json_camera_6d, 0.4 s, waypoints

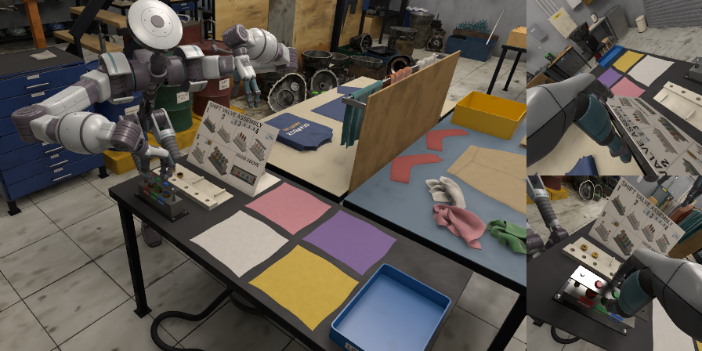R -402 8 1475, -5 85 53, 65 -38 66, 31, tips 22 32 153, 29 83 155, 6 84 154. L -82 -325 1624, -5 84 53, -54 -47 69, 119, tips 22 14 152, 30 -130 154, 6 -130 154. Base. Camera 941, 5 -84 -53
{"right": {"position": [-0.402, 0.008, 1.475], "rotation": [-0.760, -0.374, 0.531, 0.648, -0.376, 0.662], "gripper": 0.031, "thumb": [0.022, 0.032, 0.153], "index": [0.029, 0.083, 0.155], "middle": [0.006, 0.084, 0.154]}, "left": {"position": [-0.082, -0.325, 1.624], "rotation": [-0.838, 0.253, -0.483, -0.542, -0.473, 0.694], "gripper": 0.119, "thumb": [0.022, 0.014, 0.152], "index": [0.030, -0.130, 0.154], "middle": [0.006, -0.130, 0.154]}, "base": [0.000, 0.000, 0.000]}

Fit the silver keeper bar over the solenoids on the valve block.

{"right": {"position": [-0.403, 0.013, 1.478], "rotation": [-0.760, -0.374, 0.532, 0.649, -0.376, 0.662], "gripper": 0.016, "thumb": [0.024, 0.051, 0.148], "index": [0.029, 0.069, 0.151], "middle": [0.006, 0.078, 0.152]}, "left": {"position": [-0.081, -0.325, 1.624], "rotation": [-0.839, 0.253, -0.482, -0.542, -0.473, 0.695], "gripper": 0.119, "thumb": [0.022, 0.014, 0.152], "index": [0.030, -0.130, 0.154], "middle": [0.006, -0.130, 0.154]}, "base": [0.000, 0.000, 0.000]}
